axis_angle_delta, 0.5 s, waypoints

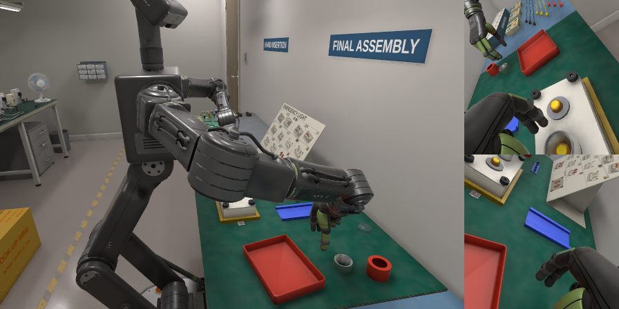R 422 -347 96, -1 0 -100, 22 98 0, 61, tips 15 9 125, 23 84 126, 7 84 125, -10 40 66, -21 39 59. L 272 42 100, -1 -6 -100, -23 97 -5, 57, tips 15 -10 125, 24 -83 125, 6 -83 125, -10 -40 63, -22 -40 57. Base. Camera 93 -901 564, 17 92 -37, 98 -18 -1

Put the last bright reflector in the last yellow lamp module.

right position: 6.4 -2.2 -4.4; rotation: 0.02 -0.20 0.98 1.7; gripper: 6.0; thumb: 0.0 0.1 0.0; index: 0.0 0.0 0.0; middle: 0.0 0.0 0.0; ring: 0.0 0.1 0.0; little: 0.0 0.0 0.0
left position: 7.7 3.1 7.8; rotation: -0.92 0.18 -0.36 12.6; gripper: 5.7; thumb: 0.0 -0.1 0.0; index: 0.0 -0.1 0.0; middle: 0.0 0.0 0.0; ring: 0.0 0.0 0.2; little: 0.0 0.0 0.2
base: 0.0 0.0 0.0
